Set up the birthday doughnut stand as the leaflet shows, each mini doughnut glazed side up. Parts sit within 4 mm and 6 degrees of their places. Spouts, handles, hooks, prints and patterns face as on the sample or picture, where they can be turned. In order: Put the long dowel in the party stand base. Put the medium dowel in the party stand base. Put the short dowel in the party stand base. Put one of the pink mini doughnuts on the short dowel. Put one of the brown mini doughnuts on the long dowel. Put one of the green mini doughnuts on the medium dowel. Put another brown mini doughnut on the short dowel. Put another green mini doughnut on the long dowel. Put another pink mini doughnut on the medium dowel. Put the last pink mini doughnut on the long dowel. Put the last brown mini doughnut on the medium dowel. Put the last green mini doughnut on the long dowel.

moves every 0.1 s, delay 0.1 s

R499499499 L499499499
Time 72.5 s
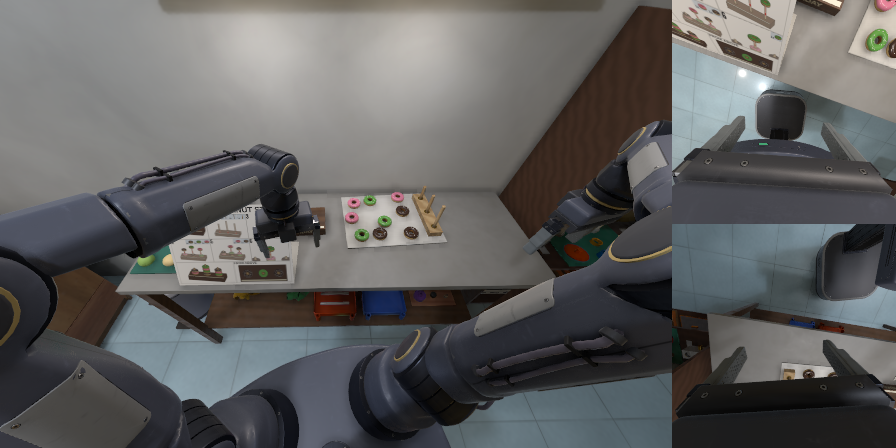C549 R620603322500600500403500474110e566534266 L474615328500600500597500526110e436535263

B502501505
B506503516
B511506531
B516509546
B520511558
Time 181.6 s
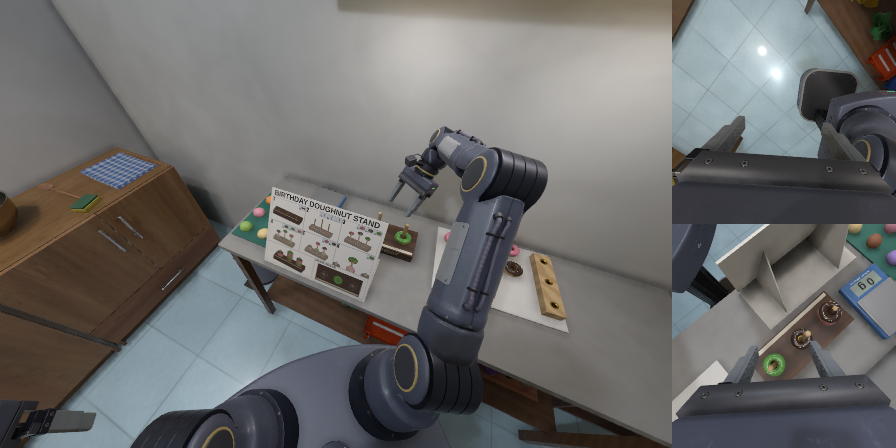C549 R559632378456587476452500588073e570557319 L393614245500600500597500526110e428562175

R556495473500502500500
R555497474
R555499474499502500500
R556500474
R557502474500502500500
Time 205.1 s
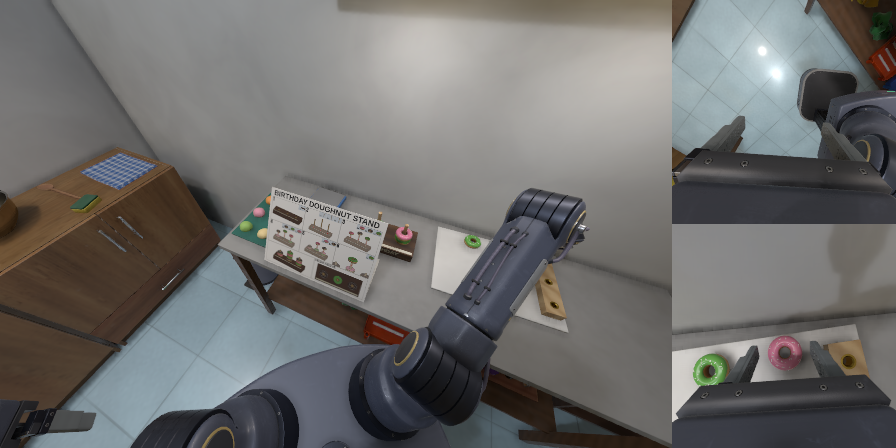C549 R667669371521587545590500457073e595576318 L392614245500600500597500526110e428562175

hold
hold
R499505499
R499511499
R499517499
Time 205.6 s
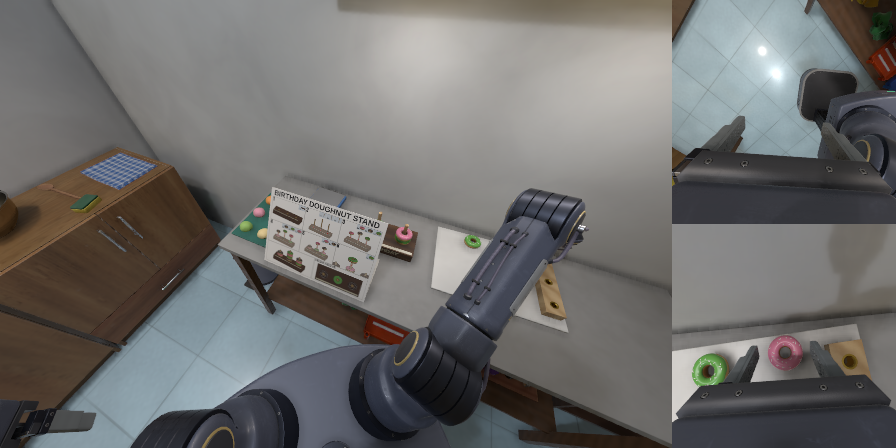C549 R667671371521587545590500457073e595577318 L392614245500600500597500526110e428562175

R499519499
R500514500
R499509500
hold
R499500499
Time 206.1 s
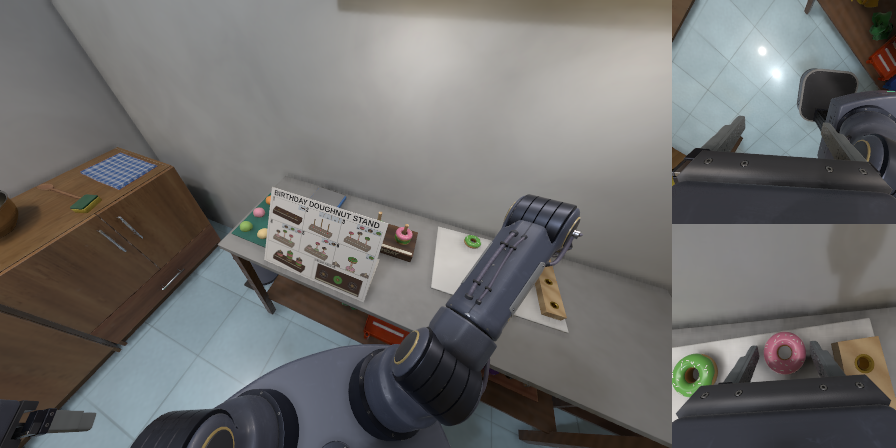C549 R667678371521587545590500457073e597581319 L392614245500600500597500526110e428562175

hold
R500499499500500500481
hold
hold
hold
hold
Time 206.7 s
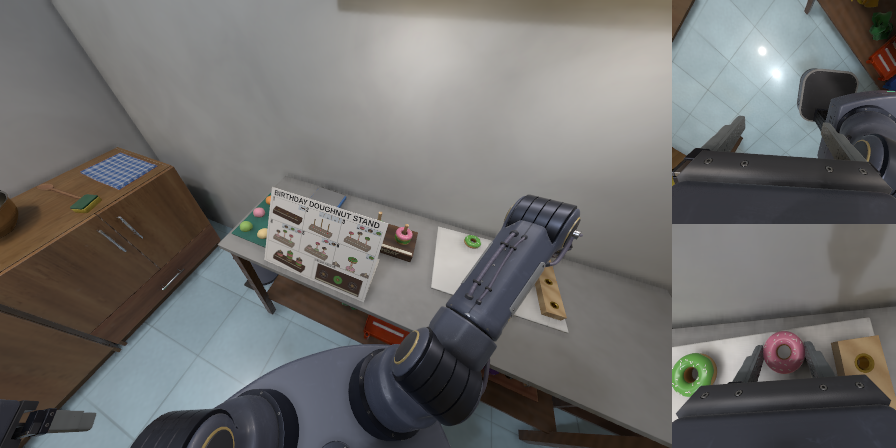C549 R667678371521587545590500457056e597581319 L392614245500600500597500526110e428562175

hold
hold
R499500500
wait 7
R499493500
R499485500
R500470500
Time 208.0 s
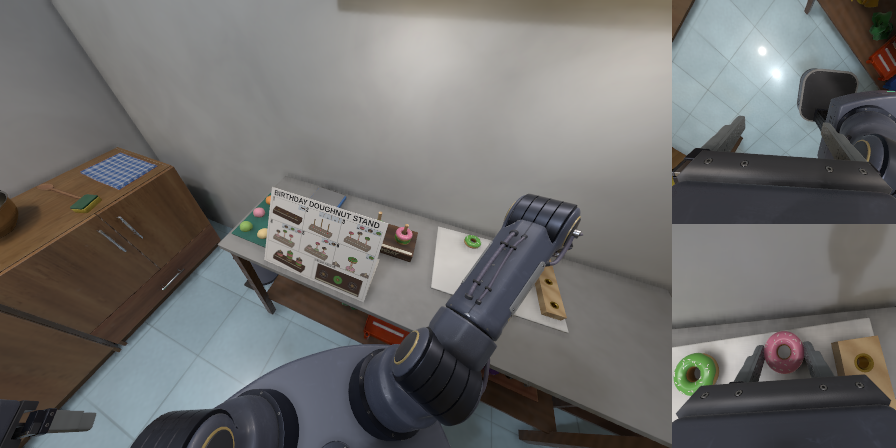C549 R667676371521587545590500457055e596579319 L392614245500600500597500526110e428562175

R499458499
R495447500500499500500
R487442501500496500500
R472446503500492500500
R458453506500489500500
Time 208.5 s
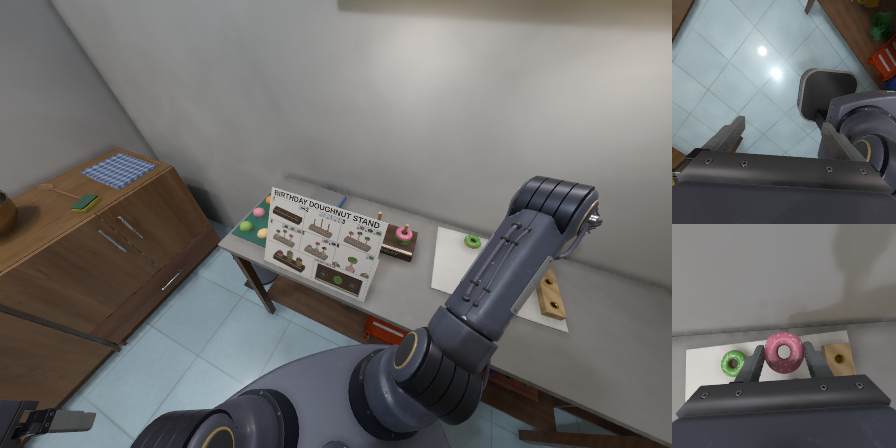C549 R660648372518586547593500463055e587563313 L392614245500600500597500526110e428562175

R447466508499486500500
R440476508499483500500
R435484509500482500500
R433490509500481500500
R434496509500481500500
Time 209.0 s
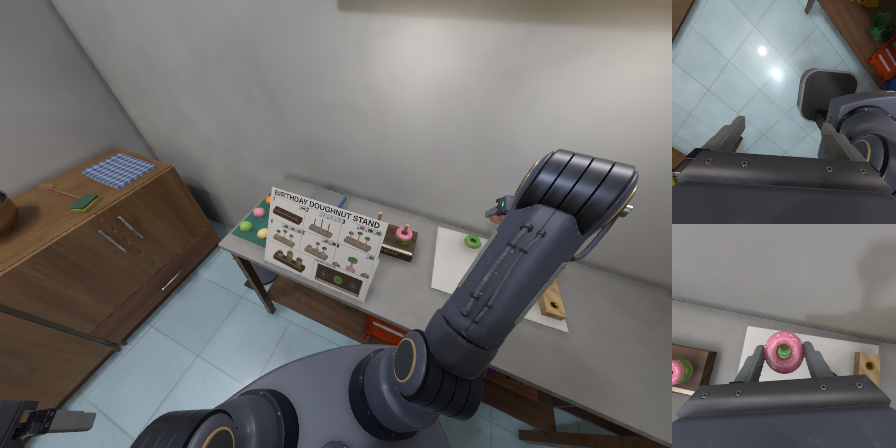C549 R628636377504587550600499493055e575547303 L393614245500600500597500526110e428562176

R434499509500482501500
R433499509500482501500
R434499509500482500500
R432500509500481500500
R435500508500481500500
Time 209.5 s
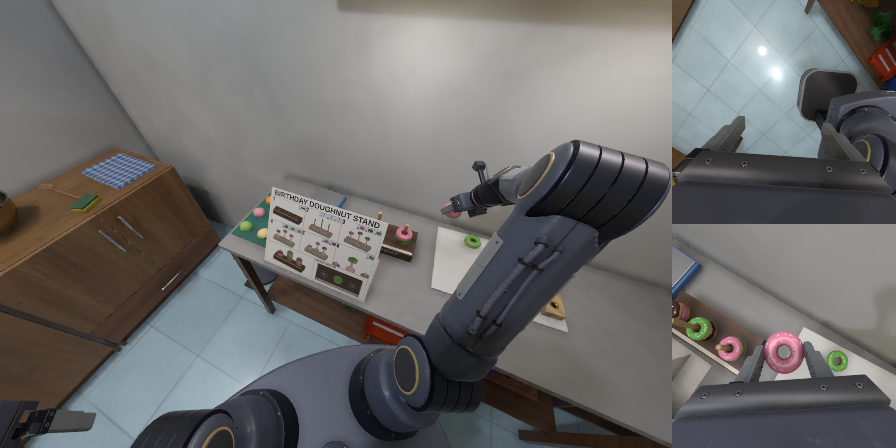C549 R591636383486587548596499528055e569542297 L393614245500600500597500526110e428562176

R435500508500481501500
R434500507500482501500
R434501507500482500500
R436502507500482500500
R443503506500484501500
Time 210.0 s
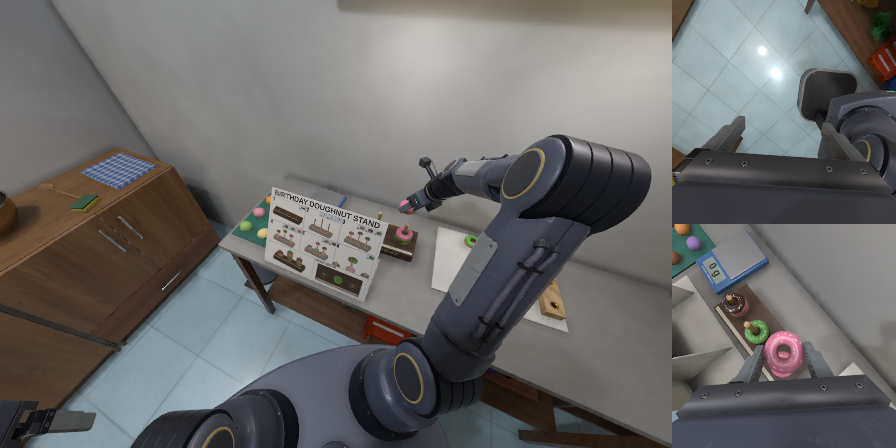C549 R555637387470587540580500560055e563541300 L393614245500600500597500526110e428562176

R455504505500488500500
R470506503500491500500
R484506502500495501500
R495504500
hold
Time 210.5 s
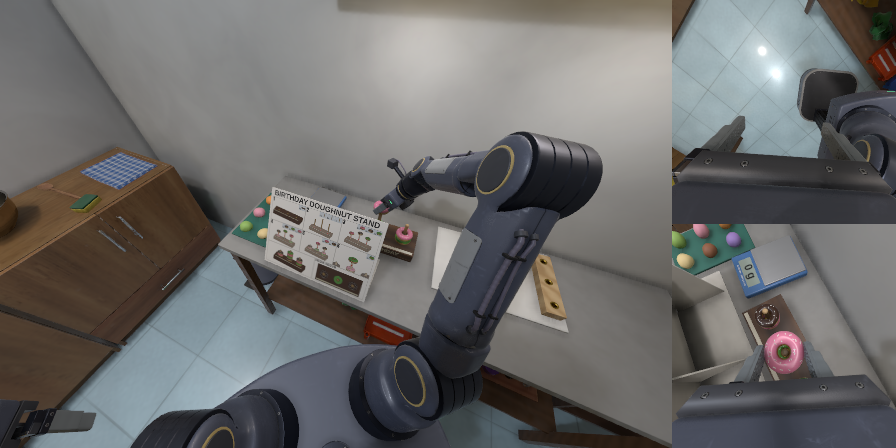C549 R540640389465587535571500571055e560543304 L393614245500600500597500526110e428562175

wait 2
R500499500
hold
R500503499
R500508499
R501517499
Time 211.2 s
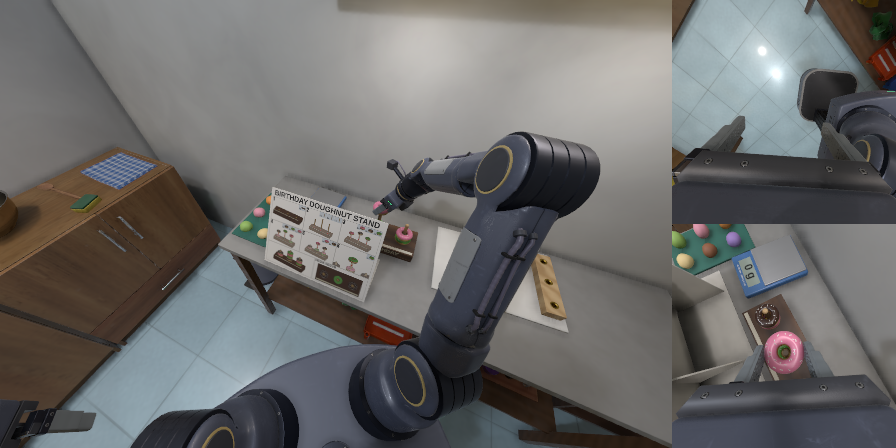C549 R540641389464587535571500570055e560544305 L393614245500600500597500526110e428562175

R501528499
R501532499
R501529499
R501521499
R500513499
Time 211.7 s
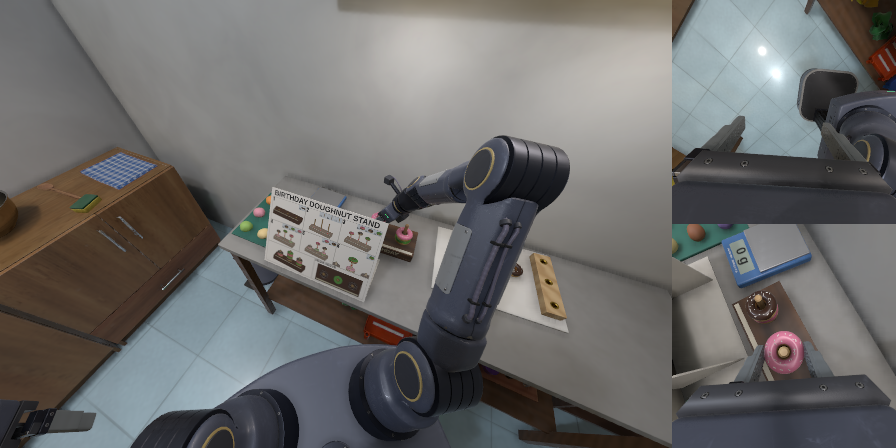C549 R540656389465587535571500570055e561549313 L393614245500600500597500526110e428562175

R500508499500500500518
hold
hold
hold
hold
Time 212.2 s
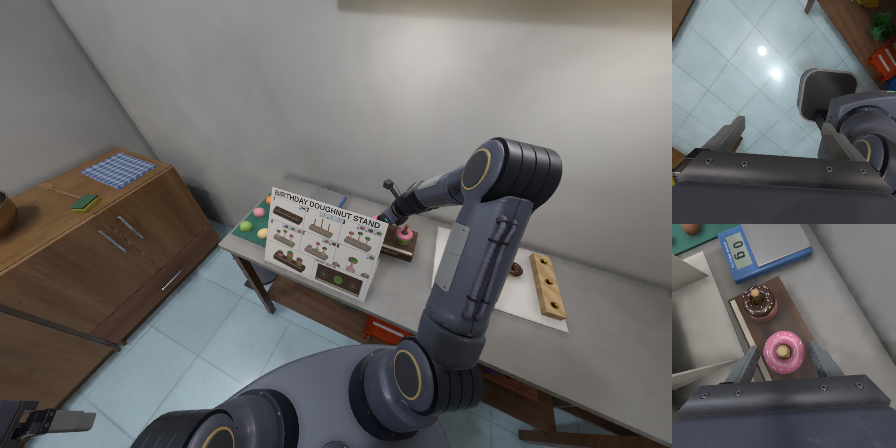C549 R540658389465587535571500570073e562550314 L393614245500600500597500526110e428562175

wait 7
R503494497
R507487494
R515478489
R524472485
R540476481500501500500
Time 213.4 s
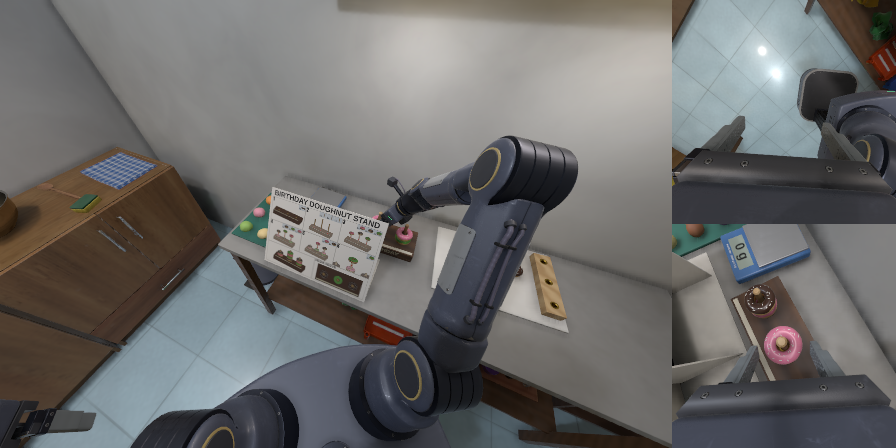C549 R545651385465587535571500570073e564545306 L393614245500600500597500526110e428562175

R553483479500502500500
R560489480500503500500
R563492480500503500500
R562495481500503500500
R563496481500503500500
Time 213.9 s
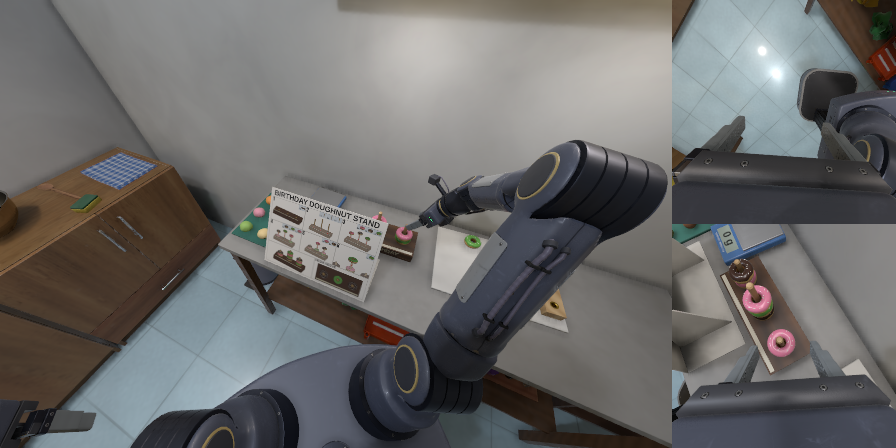C549 R576644374466586537574500567073e572543297 L393614245500600500597500526110e428562176

R562498482500503499500
R562499483500503499500
R564500482500503500500
R564502482500503500500
R562504483500503500500
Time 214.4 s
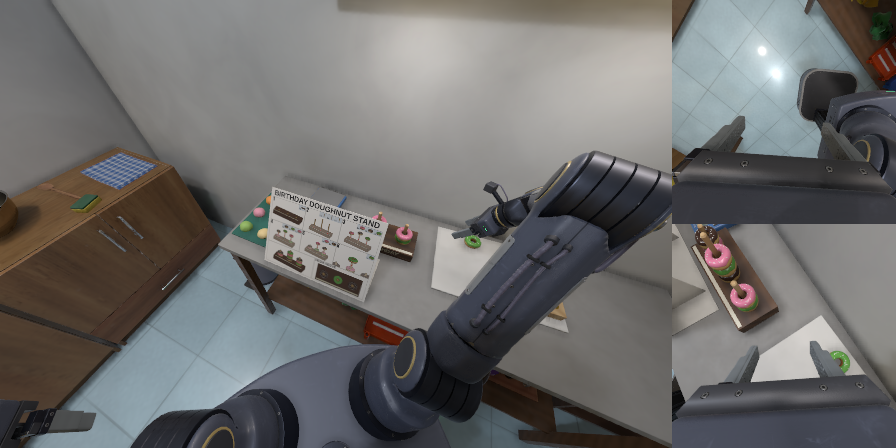C549 R614643363469586539578500562073e581549300 L392614245500600500597500526110e428562176

R562506482500503500500
R563511482500503500500
R562516483500503499500
R556524484500503499500
R549532486
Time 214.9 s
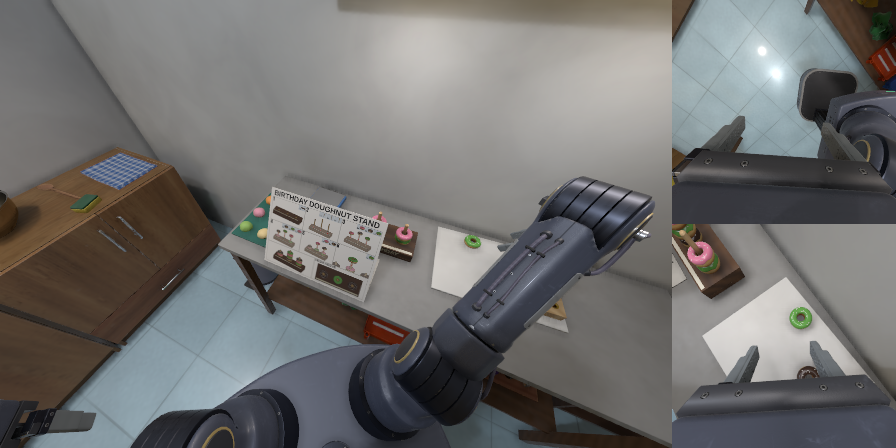C549 R645649355471587540581500559073e598566305 L392614245500600500597500526110e428562175

R535538490500502500500
R520538494
R508529498
R502518500
R499508500
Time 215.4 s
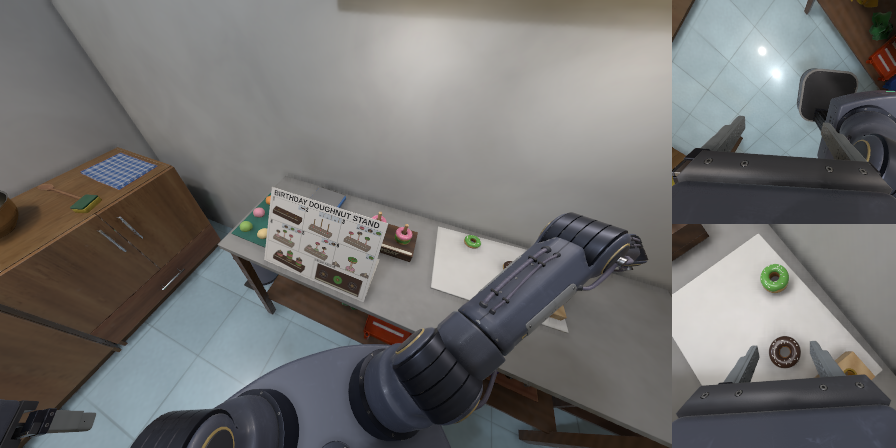C549 R658668351471587541582501557073e608582307 L392614245500600500597500526110e428562175

hold
hold
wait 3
R499499500
hold
R498499500
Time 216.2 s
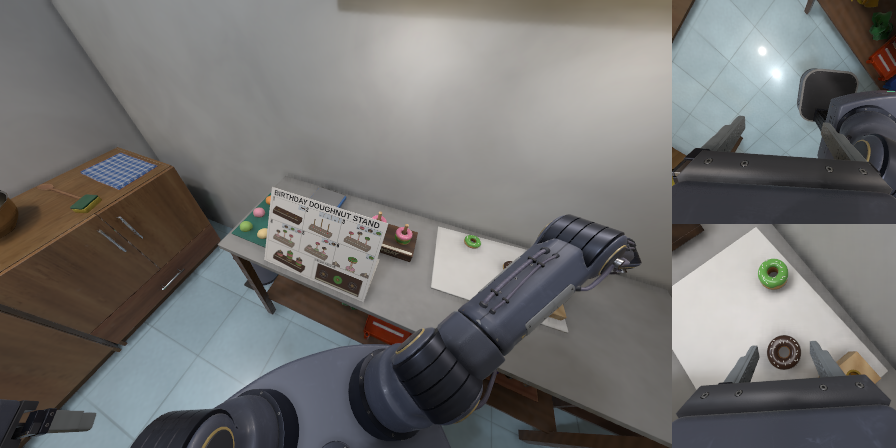C549 R658669351472587541582500557073e608582307 L392614245500600500597500526110e428562176

hold
hold
hold
R499504500
R499510499
R499516499
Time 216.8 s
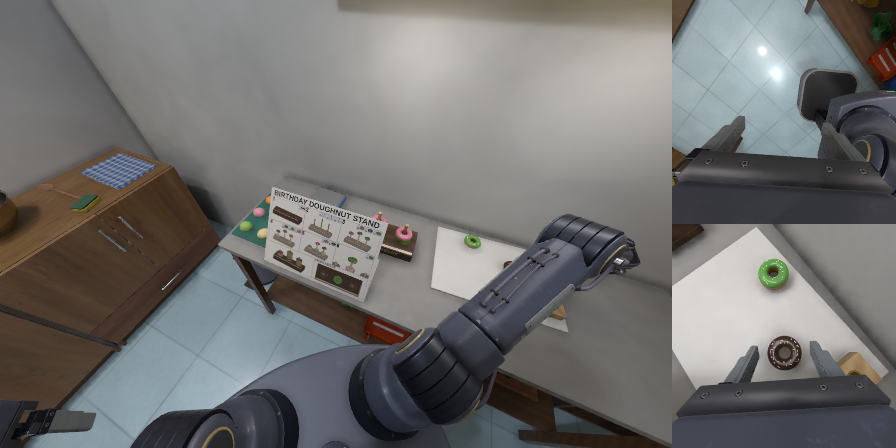C549 R658671351471587541582500557073e608583307 L392614245500600500597500526110e428562176

R499519499
R498515499
R499508500
R499503500
hold
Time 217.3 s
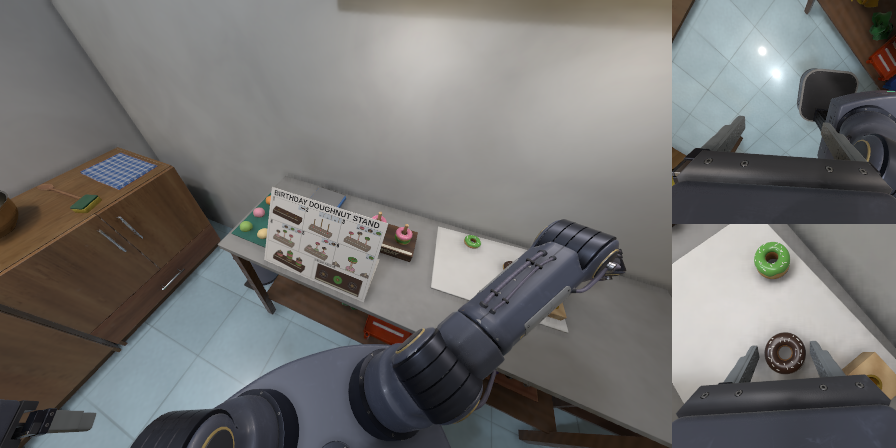C549 R657678351471587541582500557073e610587308 L392614245500600500597500526110e428562176

hold
R500499500500500500481
hold
R499500499
hold
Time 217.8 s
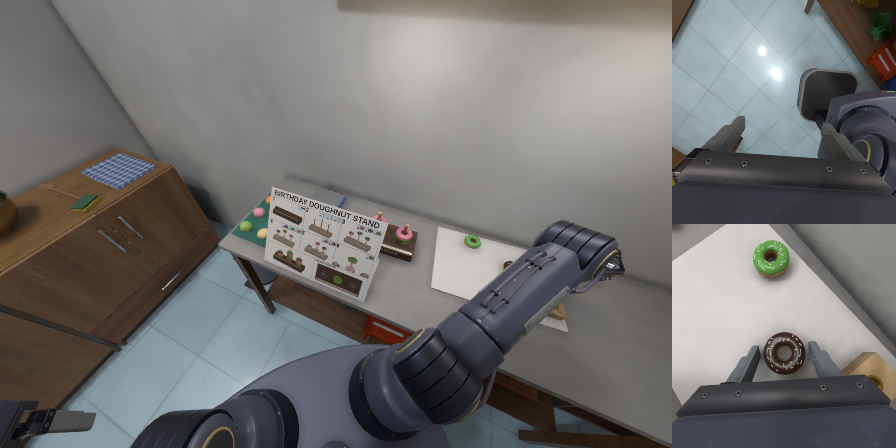C549 R658678350471587541582500557058e610587308 L392614245500600500597500526110e428562175

hold
hold
hold
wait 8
R499494500
R499486500
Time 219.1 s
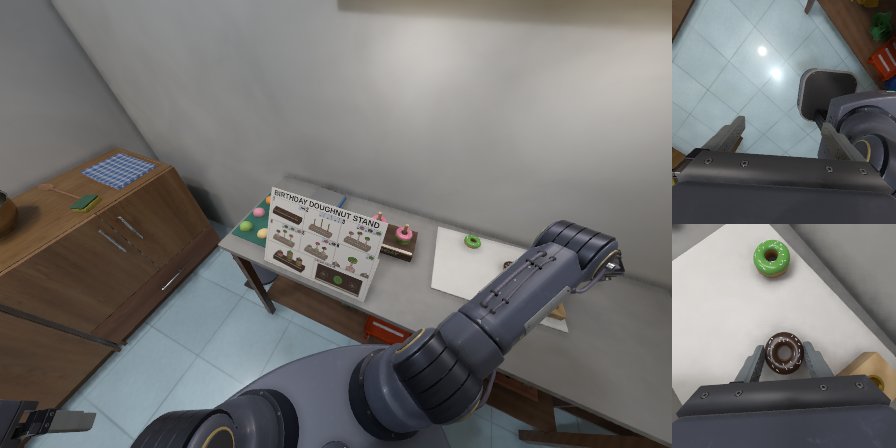C549 R657678350471587541582500557055e609587308 L392614245500600500597500526110e428562175

R498472500
R495461501
R485453504500498500500
R475448507500497500500
R463453510500497500500
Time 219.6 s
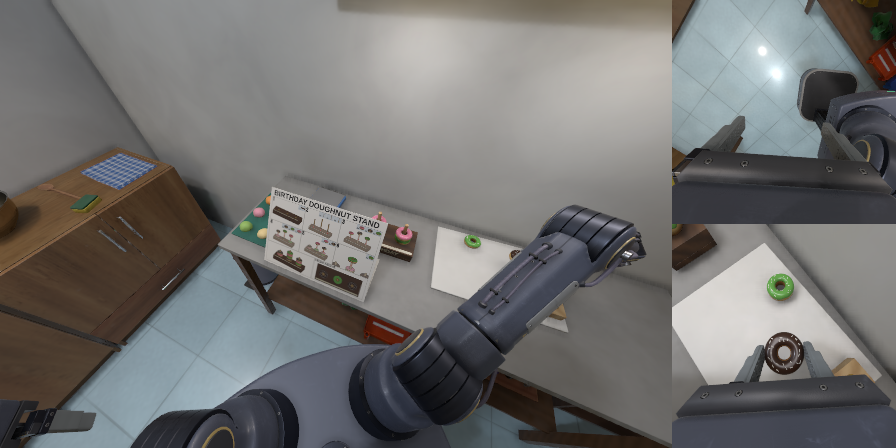C549 R651656352471587540581500559055e602571306 L392614245500600500597500526110e428562175

R453463513500496500500
R446472516500495500500
R444480516500494500500
R441487517500494500500
R439492517500494501500
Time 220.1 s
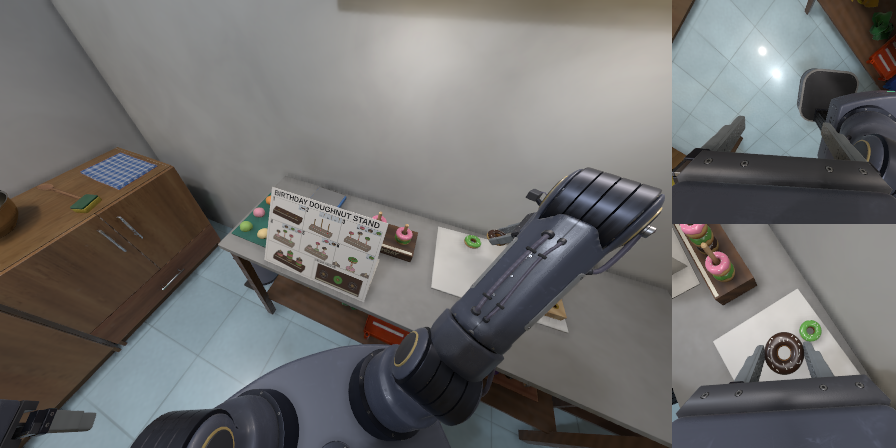C549 R622642361468587538575499566055e585552301 L392614245500600500597500526110e428562176

R440496517500494501500
R440499517500494500500
R441500517500494500500
R439500518500494500500
R439501518500494500500
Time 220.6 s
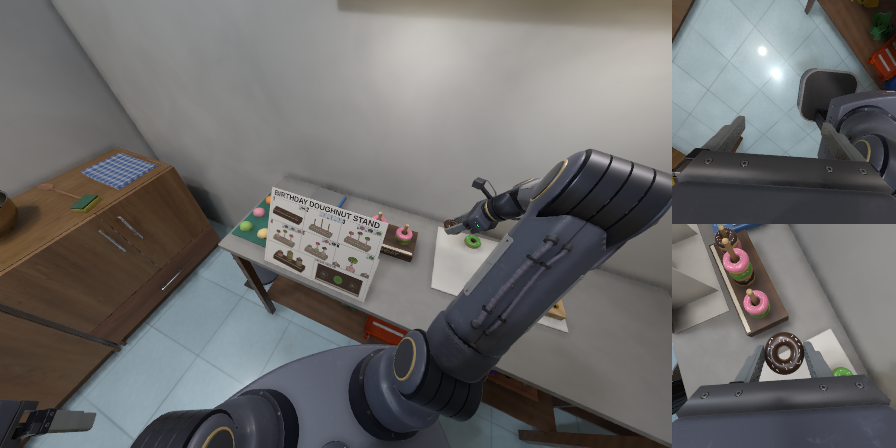C549 R589642371464587534567499574055e575545298 L393614245500600500597500526110e428562176

R442502517500495500500
R450503514500496501500
R459504511500496501500
R472506507500497500500
R486506504
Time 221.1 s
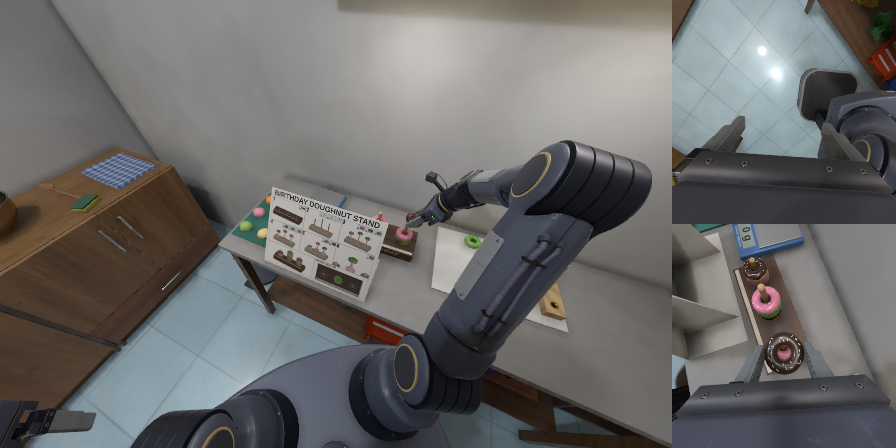C549 R564644378461587530561500579055e570545301 L393614245500600500597500526110e428562175

R495504502
hold
R500499499
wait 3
R501500500
R502500500
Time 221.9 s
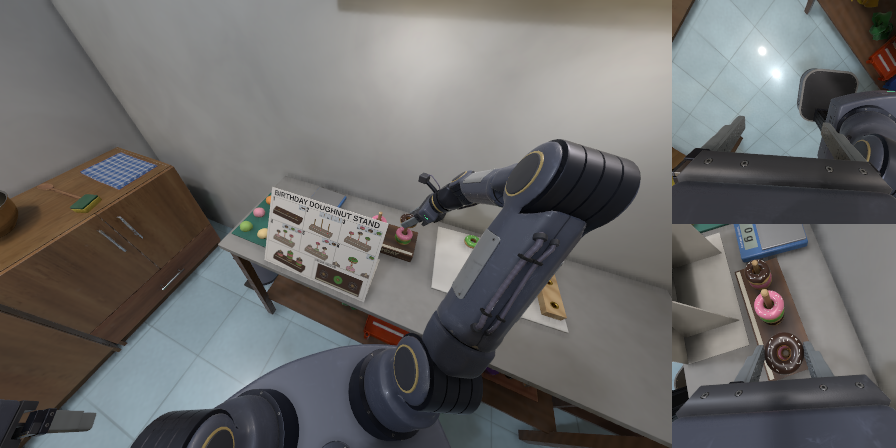C549 R563645379461587531561500579055e570545302 L393614245500600500597500526110e428562175

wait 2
R500499499
hold
R500502499
R500506499
R500513499
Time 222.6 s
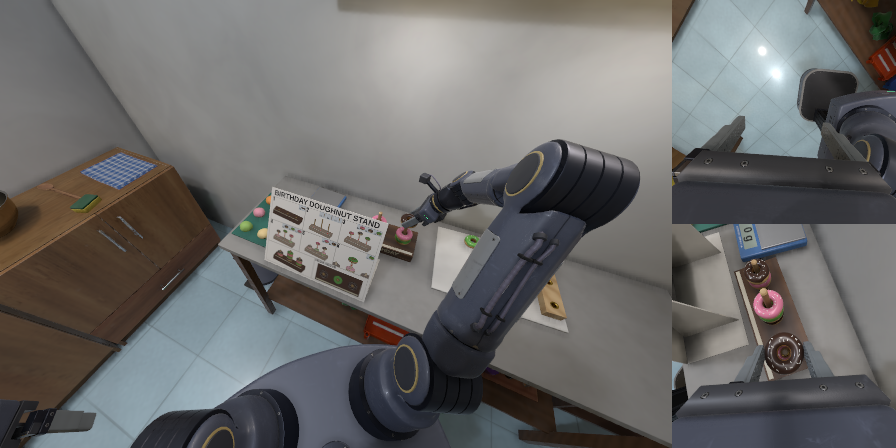C549 R563646379461587531561500579055e570545303 L393614245500600500597500526110e428562175

R500520500
R499522500
R500518500
R500513499
R500510499
